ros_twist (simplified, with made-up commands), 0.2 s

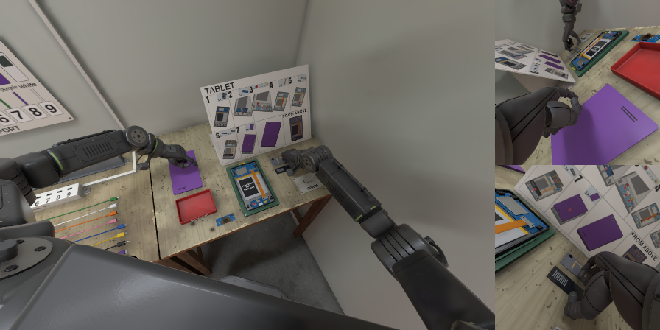R 586 -39 12, 3 2 -100, 83 55 3, 16, tips 14 20 91, 14 60 92, 5 36 62, -8 34 55, -18 33 50. L 475 351 40, -2 -2 -100, -56 83 0, 0, tips 27 -65 80, 24 -92 102, 4 -34 54, -8 -32 50, -19 -31 46. Base. Head 13 54. Camera 125 18 641, 57 13 -81, 22 -97 0

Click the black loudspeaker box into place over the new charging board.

right_twist: {linear: {x: 0.000, y: 0.004, z: -0.037}, angular: {x: 0.00, y: 0.00, z: -0.02}}
right_gripper: {position: 0.016}
right_thumb: {thumb_x: 0.000, thumb_y: 0.000, thumb_z: 0.000}
right_index: {index_x: 0.000, index_y: 0.000, index_z: 0.000}
right_middle: {middle_x: 0.000, middle_y: 0.000, middle_z: 0.000}
right_ring: {ring_x: 0.000, ring_y: 0.000, ring_z: 0.000}
right_little: {little_x: 0.000, little_y: 0.000, little_z: 0.000}
left_twist: {linear: {x: 0.000, y: 0.000, z: 0.000}, angular: {x: 0.00, y: 0.00, z: 0.00}}
left_gripper: {position: 0.000}
left_thumb: {thumb_x: 0.000, thumb_y: 0.000, thumb_z: 0.000}
left_index: {index_x: 0.000, index_y: 0.000, index_z: 0.000}
left_middle: {middle_x: 0.000, middle_y: 0.000, middle_z: 0.000}
left_ring: {ring_x: 0.000, ring_y: 0.000, ring_z: 0.000}
left_little: {little_x: 0.000, little_y: 0.000, little_z: 0.000}
cmd_vel: {linear: {x: 0.000, y: 0.000}, angular: {z: 0.00}}
head: {pan: 0.00, tilt: 0.00}
